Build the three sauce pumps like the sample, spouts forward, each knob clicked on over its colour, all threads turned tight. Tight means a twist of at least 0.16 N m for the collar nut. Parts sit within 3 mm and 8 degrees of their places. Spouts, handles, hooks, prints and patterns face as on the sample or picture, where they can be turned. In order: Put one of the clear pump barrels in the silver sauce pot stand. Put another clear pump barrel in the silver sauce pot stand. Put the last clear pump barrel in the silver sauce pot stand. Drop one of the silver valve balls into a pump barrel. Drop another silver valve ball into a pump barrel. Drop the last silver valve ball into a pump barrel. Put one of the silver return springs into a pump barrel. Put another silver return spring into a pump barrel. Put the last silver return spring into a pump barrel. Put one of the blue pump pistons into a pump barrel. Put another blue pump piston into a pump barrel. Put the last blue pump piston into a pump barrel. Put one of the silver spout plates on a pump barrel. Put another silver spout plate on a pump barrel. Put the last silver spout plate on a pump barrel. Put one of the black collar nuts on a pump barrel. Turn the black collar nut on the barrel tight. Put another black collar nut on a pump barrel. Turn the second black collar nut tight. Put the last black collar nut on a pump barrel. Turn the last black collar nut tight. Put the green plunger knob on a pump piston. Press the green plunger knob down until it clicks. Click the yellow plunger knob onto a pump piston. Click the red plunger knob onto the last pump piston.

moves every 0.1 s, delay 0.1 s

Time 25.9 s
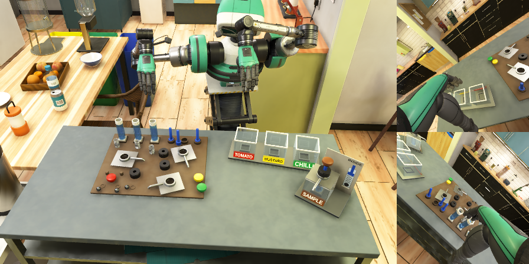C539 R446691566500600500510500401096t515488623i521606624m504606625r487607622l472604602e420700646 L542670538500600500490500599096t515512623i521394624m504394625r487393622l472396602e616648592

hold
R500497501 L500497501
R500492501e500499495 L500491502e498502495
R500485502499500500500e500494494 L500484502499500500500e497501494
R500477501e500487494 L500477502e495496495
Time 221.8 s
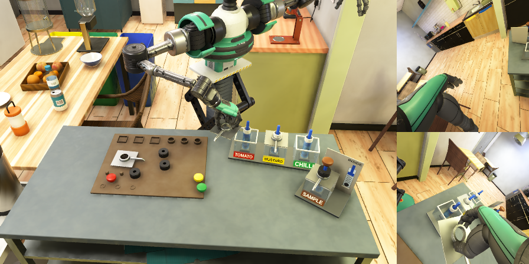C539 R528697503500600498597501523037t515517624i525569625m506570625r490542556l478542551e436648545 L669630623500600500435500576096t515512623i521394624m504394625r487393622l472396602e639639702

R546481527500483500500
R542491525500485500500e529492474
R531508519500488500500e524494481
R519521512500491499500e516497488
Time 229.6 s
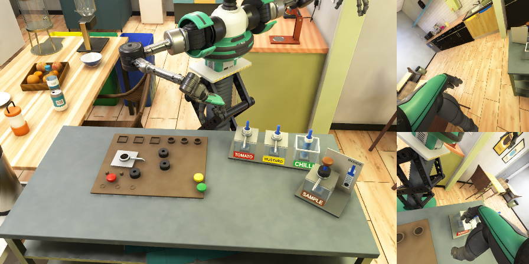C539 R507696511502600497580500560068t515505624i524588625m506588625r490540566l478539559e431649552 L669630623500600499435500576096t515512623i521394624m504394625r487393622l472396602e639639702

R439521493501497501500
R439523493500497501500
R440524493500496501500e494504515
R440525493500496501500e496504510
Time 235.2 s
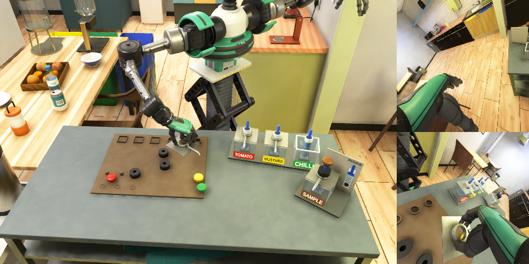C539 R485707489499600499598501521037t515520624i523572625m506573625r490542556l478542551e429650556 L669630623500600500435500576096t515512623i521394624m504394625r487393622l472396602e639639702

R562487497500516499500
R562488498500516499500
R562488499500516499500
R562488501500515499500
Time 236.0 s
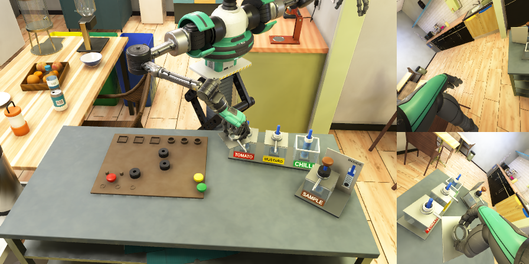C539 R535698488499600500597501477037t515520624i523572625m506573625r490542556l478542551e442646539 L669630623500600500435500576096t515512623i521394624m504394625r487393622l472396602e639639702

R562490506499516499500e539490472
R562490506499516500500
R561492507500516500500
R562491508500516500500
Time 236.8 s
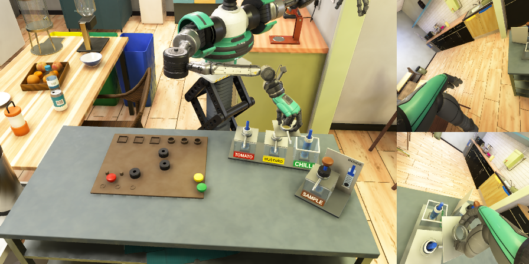C539 R585692494500600501578501438037t515520624i523572625m506573625r490542556l478542551e481640520 L669630623500600500435500576096t515512623i521394624m504394625r487393622l472396602e639639702

R555504512499511500500e560498502
R541513509499508500500e547503504
R527521506499505500500e531508504
R511528502499503500500e516511502
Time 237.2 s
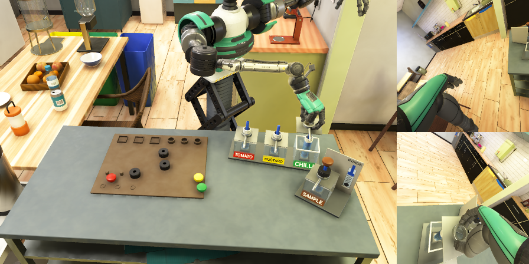C539 R607694499500600501568501426037t515520624i523572625m506573625r490542556l478542551e504639520 L669630623500600500435500576096t515512623i521394624m504394625r487393622l472396602e639639702

R502530500e507510501
R499523500
R499514500
R499507501500500500500
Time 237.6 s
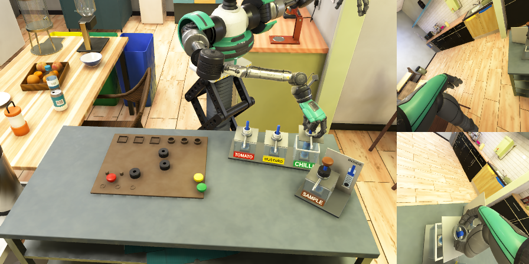C539 R610705500500600501566501425037t515520624i523572625m506573625r490542556l478542551e509643521 L669630623500600500435500576096t515512623i521394624m504394625r487393622l472396602e639639702

R499502500
R500499500
hold
hold
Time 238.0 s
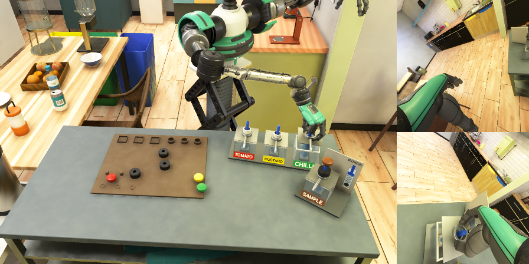C539 R610708500499600501566501425037t515520624i523572625m506573625r490542556l478542551e509644521 L669630623500600500435500576096t515512623i521394624m504394625r487393622l472396602e639639702

hold
hold
R501498502497500503500
R503497505493501509500
R505496507490501514500
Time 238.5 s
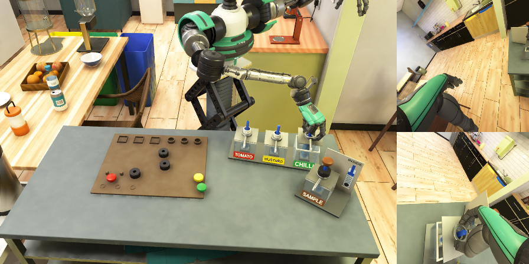C539 R610708500498600500566501425037t515520624i523572625m506573625r490542556l478542551e510644521 L669630623500600500435500576096t515512623i521394624m504394625r487393622l472396602e639639702

R505497506491500514500
R503499503493500511500
R501501501496500506500
R499502500
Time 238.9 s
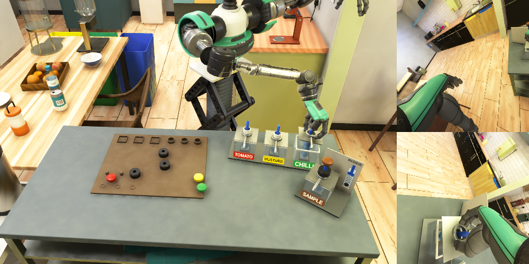C539 R611708502481597488565504424037t515520624i523572625m506573625r490542556l478542551e519642524 L669630623500600500435500576096t515512623i521394624m504394625r487393622l472396602e639639702

R497502499
R496501499
R497499499500500499500
R497499499501500498500
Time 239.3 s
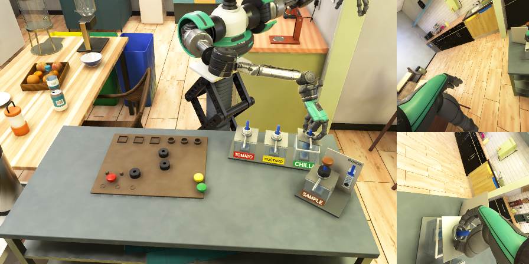C539 R610709501479597487565504424037t515520624i523572625m506573625r490542556l478542551e520642524 L669630623500600500435500576096t515512623i521394624m504394625r487393622l472396602e639639702

R498501499502500496500
R498503500503500495500
R499503501503500495500
R501503501503500495500
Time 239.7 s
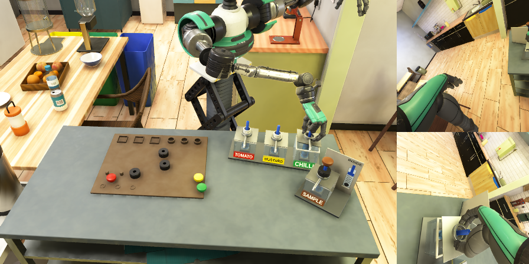C539 R609710501484598489565503424037t515520624i523572625m506573625r490542556l478542551e517643523 L669630623500600500435500576096t515512623i521394624m504394625r487393622l472396602e639639702

R501504501
R501504502501500498500
R501503501
R500504500501500499500e501498500
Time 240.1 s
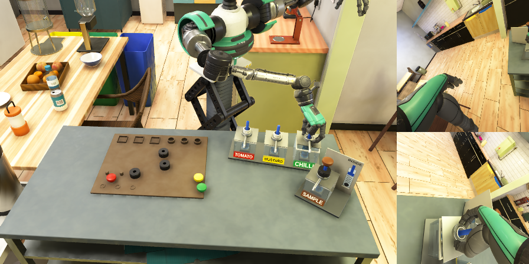C539 R610713501488599493565502424037t515520624i523572625m506573625r490542556l478542551e515645523 L669630623500600500435500576096t515512623i521394624m504394625r487393622l472396602e639639702

R497503499e498499499
R496502498500500499500e494502498
R496502499e496501499
R498503499
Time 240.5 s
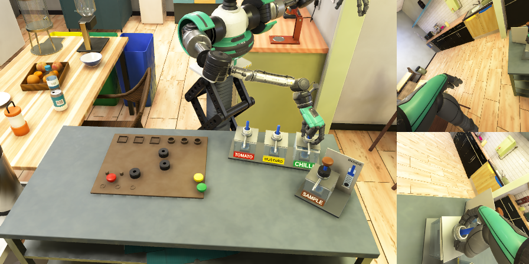C539 R609715501489599493565502424037t515520624i523572625m506573625r490542556l478542551e515645522 L669630623500600500435500576096t515512623i521394624m504394625r487393622l472396602e639639702

R500501501
R502501502
R503500503
R502500502501500499500
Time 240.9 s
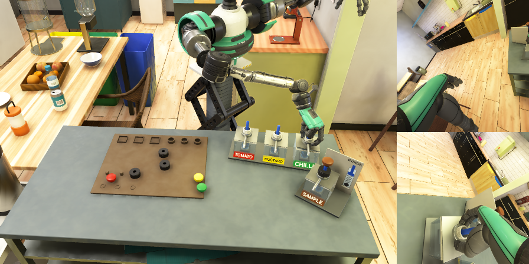C539 R609716501490599493565501424037t515520624i523572625m506573625r490542556l478542551e515646522 L669630623500600500435500576096t515512623i521394624m504394625r487393622l472396602e639639702

R500501501502500497500
R498501500503500495500
R498501500502500496500
R498501500501500497500
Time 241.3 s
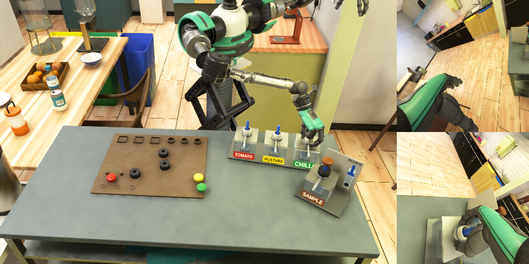C539 R610717501493600496565501424037t514520624i523572625m505573625r490542556l478542551e513647522 L669630623500600500435500576096t515512623i521394624m504394625r487393622l472396602e639639702

R499501500501500498500
hold
hold
Rt503533489m501482493r500501499
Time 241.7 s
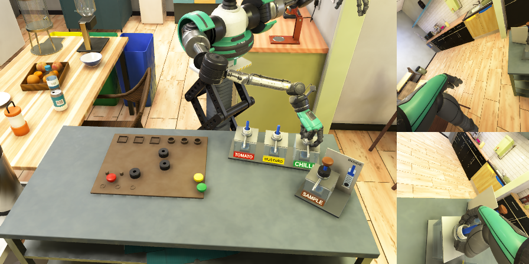C539 R609717501497600497565500424037t514520624i523572625m505573625r490542556l478542551e512647521 L669630623500600500435500576096t515512623i521394624m504394625r487393622l472396602e639639702

hold
hold
hold
hold
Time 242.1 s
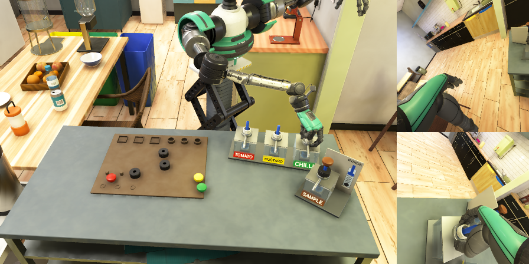C539 R609717501497600497565500424037t515520624i524572625m507573625r490543556l478542551e512647521 L669630623500600500435500576096t515512623i521394624m504394625r487393622l472396602e639639702

hold
hold
hold
hold
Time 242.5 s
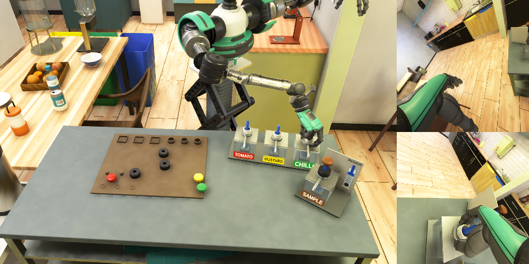C539 R609717501497600497565500424037t515520624i524572625m507573625r490543556l478542551e512647521 L669630623500600500435500576096t515512623i521394624m504394625r487393622l472396602e639639702

R499502500t501521495i498490498m499489497
R499503500t500504500i500498500m500498500
R499502500t500499500i500501500m500501500
Rt500499500i500502500m501501500
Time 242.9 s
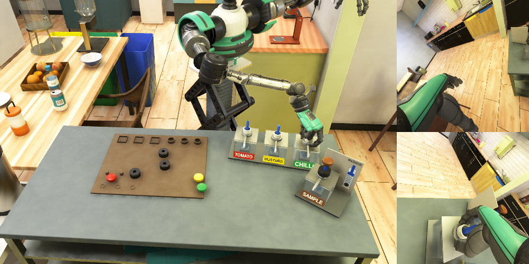C539 R609717501497600497565500424039t515519624i523572625m507573626r490543556l478542551e511647521 L669630623500600500435500576096t515512623i521394624m504394625r487393622l472396602e639639702

R500501501t500499500i500502500m500502500
R500499500t500498500i500503500m500502500
R500494500t500492499i500508500m500507499r500498502l500499502
R498486499t500489500i500515500m500513499r500499503l500499503
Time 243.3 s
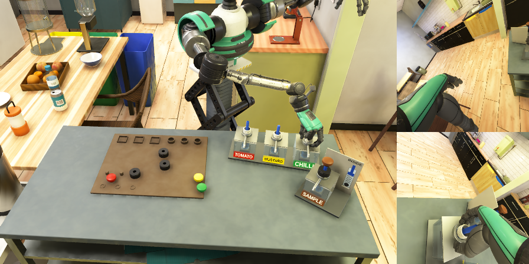C539 R609717501497600497565500424043t515517624i524575625m507576626r490543556l478542551e512647521 L669630623500600500435500576096t515512623i521394624m504394625r487393622l472396602e639639702

R490476493t500490500i500512500m499511500r500498507l501498506
R478472486i500505500m499505500l500500504
R463477478r500499503l500500502e462487494
R451486474501501499500t501500500r500500502l500500502e453490495
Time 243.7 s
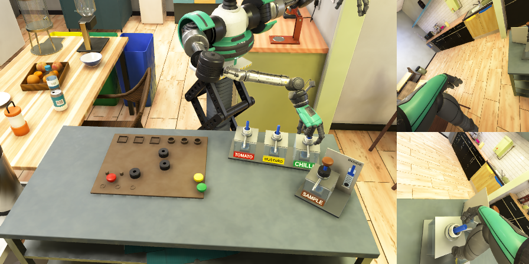C539 R605709498496600497565500424067t514506624i524588625m506588625r490541562l478540556e506644520 L669630623500600500435500576096t515512623i521394624m504394625r487393622l472396602e639639702

R444495472r500500502
R443500473501501500500
R442503475r500500502l500500502
R442506478501501500500r500500502
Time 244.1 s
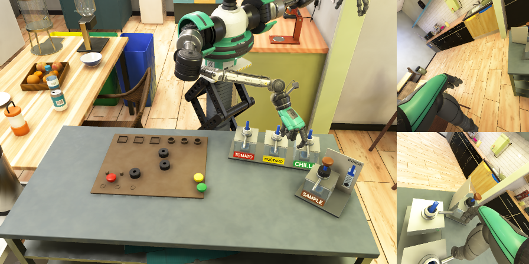C539 R584706487498600498564500423066t515506624i524588625m506587625r490540564l478540558e486642519 L669630623500600500435500576096t515512623i521394624m504394625r487393622l472396602e639639702

R441508481l501500501
R440510483500501500500l501499501e454503515
R440511486500501500500
R440511489501501500500
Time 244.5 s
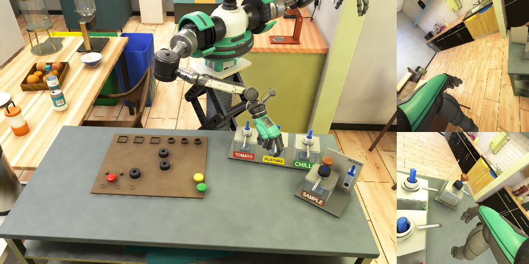C539 R560709479498600498563500423066t515506624i524587625m506587625r490540566l479540559e465645524 L669630623500600499435500576096t515512623i521394624m504394625r487393622l472396602e639639702

R439513492501501500500
R439514494
R439514497500501500500
R439513500501501500500
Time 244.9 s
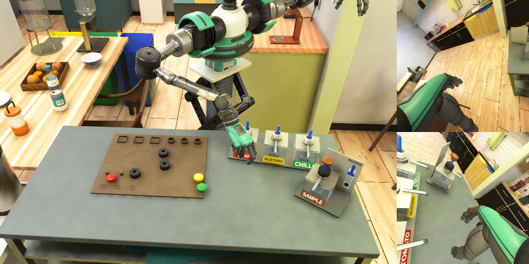C539 R536714475498600498562500422066t515506624i524587625m506587625r490540566l479539560e448647534 L669630623500600500435500576096t515512623i521394624m504394625r487393622l472396602e639639702

R439513503501501500500
R440514505
R440514508500501500500e473505539
R440513510e475505540
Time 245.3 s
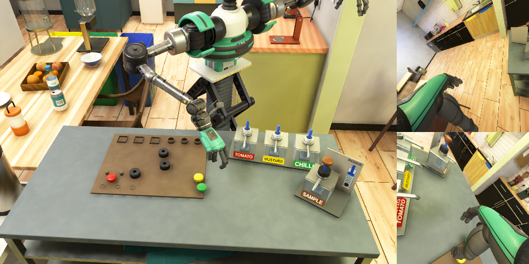C539 R511720476498600499562500421066t515506624i524587625m506587625r490540566l479539560e434649548 L669630623500600500435500576096t515512623i521394624m504394625r487393622l472396602e639639702

R440513513501501500500e478504540
R441513515501501500500e482500539
R441514517501502500500e485501539
R443513518
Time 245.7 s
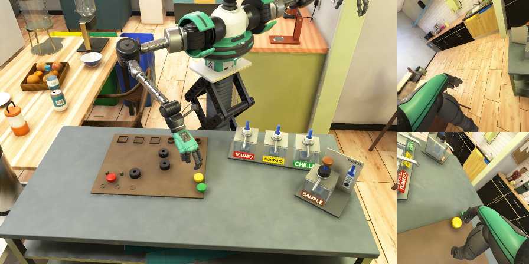C539 R487725481499600499561500420066t515506624i524587625m506587625r490540566l479539560e425650564 L669630623500600500435500576096t515512623i521394624m504394625r487393622l472396602e639639702

R449513519
R458511517500500500500
R473510511
R486509505
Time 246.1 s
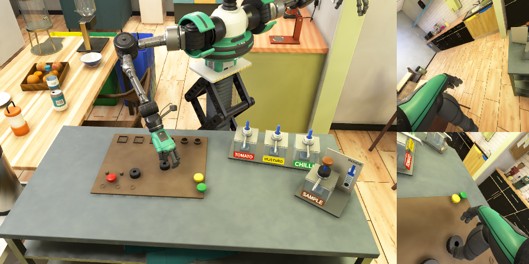C539 R466731488499600500559500420066t515506624i524587625m506587625r490540566l479539560e421650578 L669630623500600500435500576096t515512623i521394624m504394625r487393622l472396602e639639702

R496507502
R499504500
hold
R500500500
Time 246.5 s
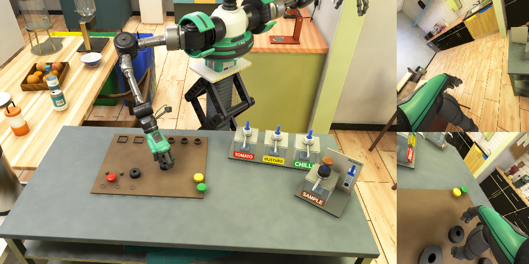C539 R462733490499600500559500420066t515506624i524587625m506587625r490540566l479539560e420651580 L669630623500600500435500576096t515512623i521394624m504394625r487393622l472396602e639639702

hold
hold
R499504500t500505500i500494500m500495500
R499508499
R500510499t500505500i500495500m500495500
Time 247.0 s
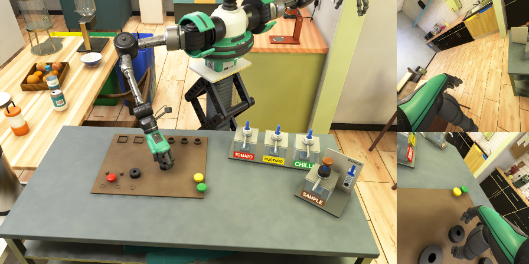C539 R462735489499600500559501420061t515508624i524584625m506585625r490540566l479539560e420651580 L669630623500600500435500576096t515512623i521394624m504394625r487393622l472396602e639639702

R500510500t500505500i500495500m500495500
R500507500i500495500m500495500
R500504500t500504500i500495500m500495500
R500502500t500504500i500495500m500495500
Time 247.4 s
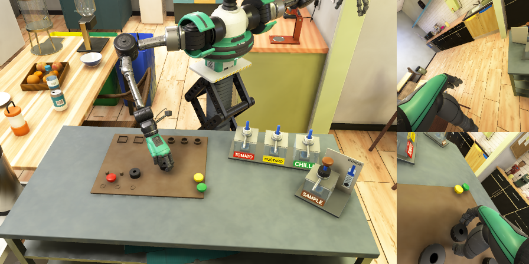C539 R462738489499600500559501420049t515514624i524578625m506579625r490540566l479539560e421652578 L669630623500600500435500576096t515512623i521394624m504394625r487393622l472396602e639639702

R500501500t500504500i500495500m500495500e499503502
Rt499504500i500495500m500495500
Rt499504500i500495500m500495500
Rt500504500i500495500m500495500
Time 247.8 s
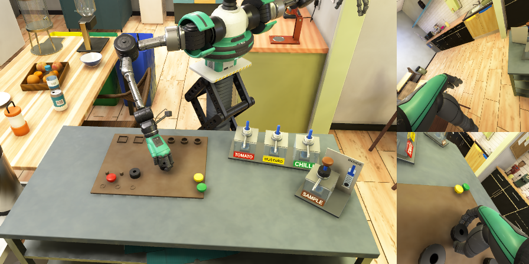C539 R462739489499600500559501420039t515518624i524572625m506573625r490540566l479539560e421653578 L669630623500600500435500576096t515512623i521394624m504394625r487393622l472396602e639639702

Rt500499500i500501500m500495500
Rt501505499i500498499m500499499
Rt501514498i499495499m500496499r500500498l500500498
Rt501520496i499491498m500494497r500500497l501500497
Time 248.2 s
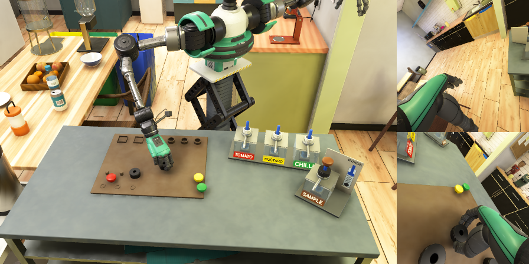C539 R462739489499600500559501420038t515518624i524571625m506570625r490540566l479539560e421653578 L669630623500600500435500576096t515512623i521394624m504394625r487393622l472396602e639639702

hold
Rt501518496i499490498m500491497r500500497l501501497
Ri499489498r500500497
Rl500500498
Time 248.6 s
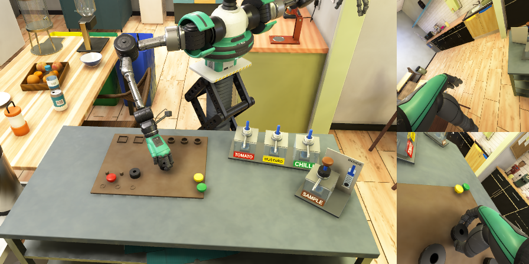C539 R462739489499600500559501420035t515520624i524571625m506570625r490540562l479540556e421653578 L669630623500600500435500576096t515512623i521394624m504394625r487393622l472396602e639639702

Rt502519496r500500497l500500498
Rl500500498
Rm499491497r500501497l500501498
R501497499t502520495i498489497m499490497l500501498
